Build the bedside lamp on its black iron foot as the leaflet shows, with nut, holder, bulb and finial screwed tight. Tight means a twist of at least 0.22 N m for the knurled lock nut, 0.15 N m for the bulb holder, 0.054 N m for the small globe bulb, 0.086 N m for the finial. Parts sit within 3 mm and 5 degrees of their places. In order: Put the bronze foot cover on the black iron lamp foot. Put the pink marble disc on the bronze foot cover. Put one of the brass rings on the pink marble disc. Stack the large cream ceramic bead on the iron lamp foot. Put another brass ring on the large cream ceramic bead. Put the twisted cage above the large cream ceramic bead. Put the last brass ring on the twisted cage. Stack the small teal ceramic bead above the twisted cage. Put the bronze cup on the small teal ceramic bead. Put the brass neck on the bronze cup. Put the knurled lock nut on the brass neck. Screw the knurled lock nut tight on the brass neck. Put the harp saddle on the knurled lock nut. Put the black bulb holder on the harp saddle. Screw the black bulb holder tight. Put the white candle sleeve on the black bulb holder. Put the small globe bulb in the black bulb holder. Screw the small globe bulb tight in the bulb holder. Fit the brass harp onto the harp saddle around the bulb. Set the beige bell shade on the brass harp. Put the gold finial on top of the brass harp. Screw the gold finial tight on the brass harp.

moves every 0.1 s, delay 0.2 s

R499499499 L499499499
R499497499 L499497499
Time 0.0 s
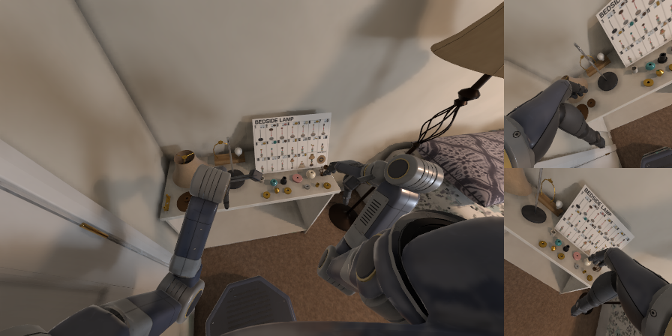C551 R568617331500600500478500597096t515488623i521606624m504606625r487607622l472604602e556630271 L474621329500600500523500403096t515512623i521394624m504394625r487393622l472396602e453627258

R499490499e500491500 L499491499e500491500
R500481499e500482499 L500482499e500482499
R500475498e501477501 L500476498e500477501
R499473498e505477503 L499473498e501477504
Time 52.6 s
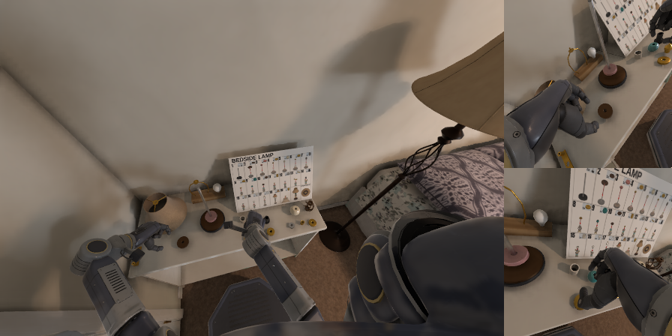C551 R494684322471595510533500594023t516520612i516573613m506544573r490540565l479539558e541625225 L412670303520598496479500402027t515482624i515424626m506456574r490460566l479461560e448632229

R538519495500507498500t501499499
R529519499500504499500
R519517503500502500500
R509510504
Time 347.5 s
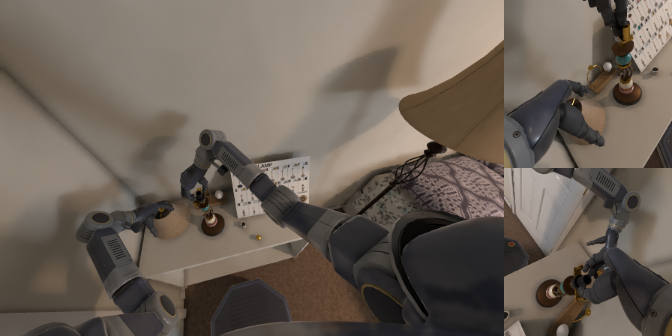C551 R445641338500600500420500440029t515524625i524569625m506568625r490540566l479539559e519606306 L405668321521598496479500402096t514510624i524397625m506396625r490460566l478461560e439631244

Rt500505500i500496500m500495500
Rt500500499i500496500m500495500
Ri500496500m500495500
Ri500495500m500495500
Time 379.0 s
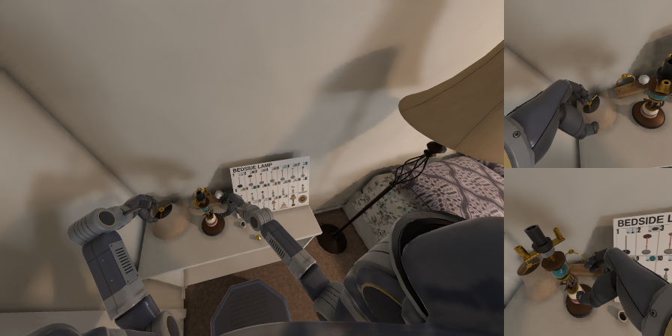C551 R464672337429570498495498600048t515515624i523579625m506578626r490540566l479539560e550632250 L405648321519598508539500408044t515483624i524424626m506423626r490460566l479461559e443632235

R510520493504500483500t500502500i500498500m500499500r500499500l500501500
R510520492503501483500t500507499i500496499m500496499r500500499l500500499
R510520493503502484500t500499501i500500501m500501501r500500501l500500501
R510521493504501484500t500499500i500501500
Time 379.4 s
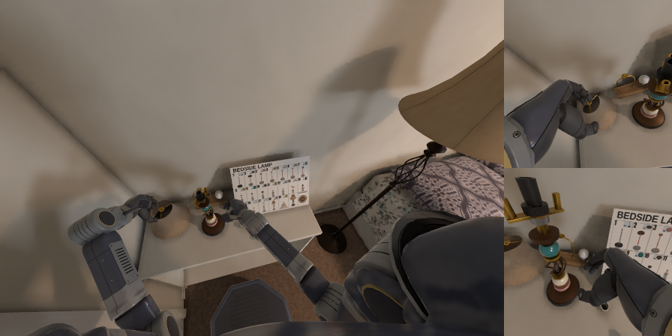C551 R469681334448585502495494600041t515519624i523575625m506575625r490540566l479539559e551632249 L405648321519598508539500408044t515483624i524424626m506423626r490460566l479461559e443632235

R510521493504501483500
R509521492503502483500t500499500
R510521493503502484500
R510521494504501484500
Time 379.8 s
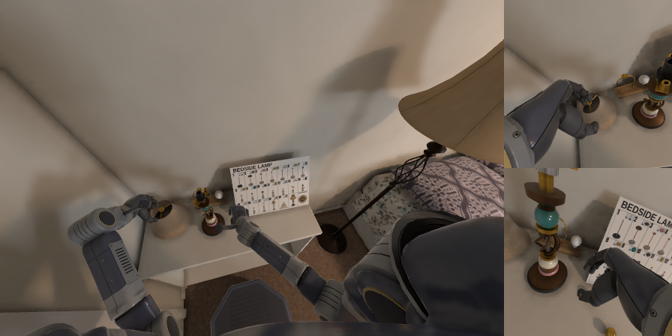C551 R474691332471595508495491599042t515519624i523575625m506575626r490540567l479539560e551632251 L405648321519598508539500408044t515483624i524424626m506423626r490460566l479461559e443632235

R511522497503501485500
R512523500503502487500
R512521505502501492500
R510517508
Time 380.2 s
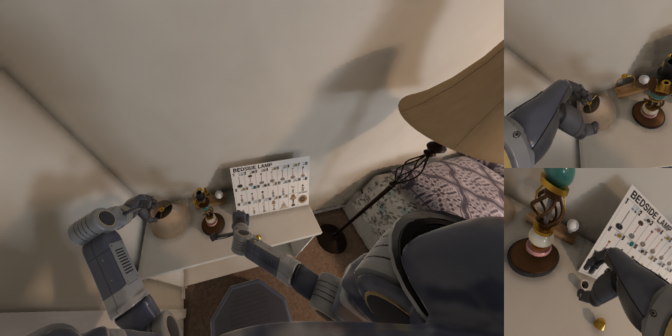C551 R480701330494599513495487599042t515518624i523575625m506575626r490540567l479539560e549632255 L405648321519598508539500408044t515483624i524424626m506423626r490460566l479461559e443632235

R507509506500501499500
R503503502
R501500500500500500500
hold
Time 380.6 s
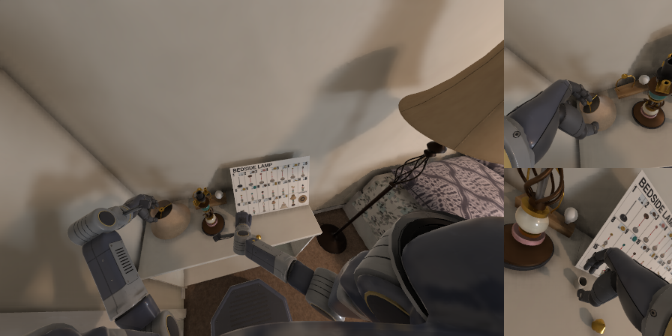C551 R483707333499599514495486599042t515518624i523575625m506575626r490540567l479539560e547632258 L405648321519598508539500408044t515483624i524424626m506423626r490460566l479461559e443632235

hold
hold
R503504503
R506509507
R507512508
